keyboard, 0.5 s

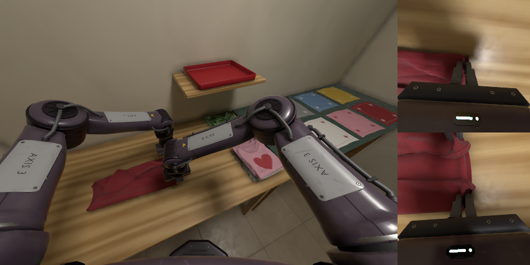R -104 624 307, -10 96 24, 93 1 37, 7. L -155 625 421, 0 100 0, 93 0 37, 7. Base. Head 0 45. Camera 642, 0 71 70, 100 0 0

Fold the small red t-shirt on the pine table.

R> d14 r13 s3 x1 L> d16 r13 s4
